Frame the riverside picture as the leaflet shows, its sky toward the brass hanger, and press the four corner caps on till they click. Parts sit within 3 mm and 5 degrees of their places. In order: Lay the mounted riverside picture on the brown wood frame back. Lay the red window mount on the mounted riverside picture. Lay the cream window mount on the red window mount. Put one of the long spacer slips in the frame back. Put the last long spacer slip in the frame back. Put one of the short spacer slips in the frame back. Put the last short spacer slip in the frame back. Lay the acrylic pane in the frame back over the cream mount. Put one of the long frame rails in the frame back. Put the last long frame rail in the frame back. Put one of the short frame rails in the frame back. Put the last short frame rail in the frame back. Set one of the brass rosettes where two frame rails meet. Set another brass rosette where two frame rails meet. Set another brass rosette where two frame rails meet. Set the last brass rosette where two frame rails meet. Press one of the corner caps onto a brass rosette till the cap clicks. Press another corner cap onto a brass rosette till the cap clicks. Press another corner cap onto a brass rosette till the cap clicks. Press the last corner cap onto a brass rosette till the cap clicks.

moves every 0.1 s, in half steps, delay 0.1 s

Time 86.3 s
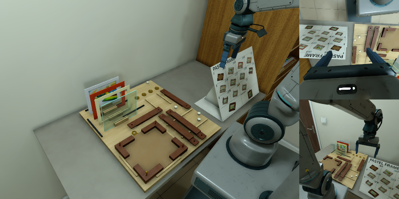C539 R593600440501600500434500425110e621519360

hold
R500494500
R500480500e500482500
R500464500e500464500
R500450500e500452500
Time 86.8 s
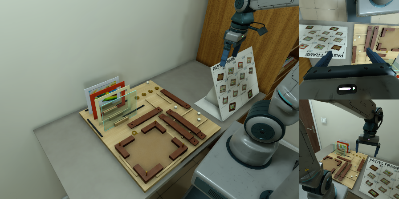C539 R593597440501600500433500425110e621518359

R500446500e501454498
R500448500e501456498
R500456500e500456500
R500468500e498456503
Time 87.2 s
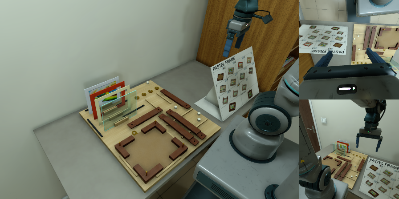C539 R593586439501600500433500425110e621509359

R500484500e498468503
hold
hold
hold
